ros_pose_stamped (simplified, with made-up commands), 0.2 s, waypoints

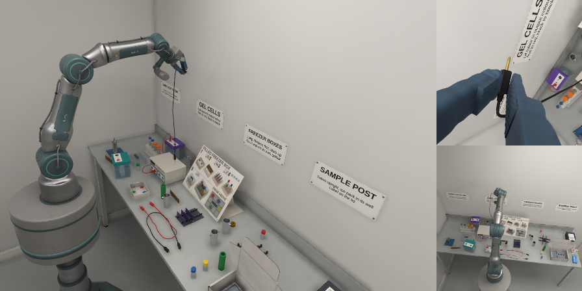R 716 116 1597, 71 35 -61, -65 -1 -76, 11. Base. Camera -20 -1203 1920, 55 70 -45, 81 -58 8
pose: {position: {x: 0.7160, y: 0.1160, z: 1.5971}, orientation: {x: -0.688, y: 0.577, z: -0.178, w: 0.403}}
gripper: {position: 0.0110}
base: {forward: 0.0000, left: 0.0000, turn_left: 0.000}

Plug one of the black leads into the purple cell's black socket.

pose: {position: {x: 0.7242, y: 0.1335, z: 1.5964}, orientation: {x: -0.685, y: 0.571, z: -0.171, w: 0.420}}
gripper: {position: 0.0002}
base: {forward: 0.0000, left: -0.0001, turn_left: 0.000}
